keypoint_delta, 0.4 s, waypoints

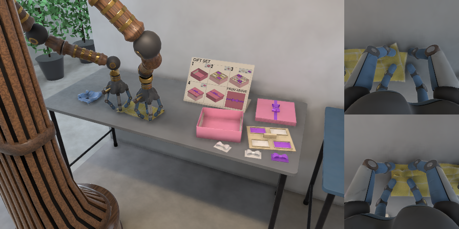R -159 839 1391, 0 100 0, -23 0 97, 55, tips 0 -37 179, 37 0 179, 0 37 179, -37 0 179. L -352 840 1509, 0 100 0, -97 0 -23, 53, tips 0 37 179, 35 0 178, 0 -35 178, -36 0 178. Base. Camera 858, -1 52 86, 100 3 0

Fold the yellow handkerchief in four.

R503468505508501498492501502i500500500m500501500r500500501 L486464511495501500504501502t500500500i503501501m500498501r500500500 B500500500
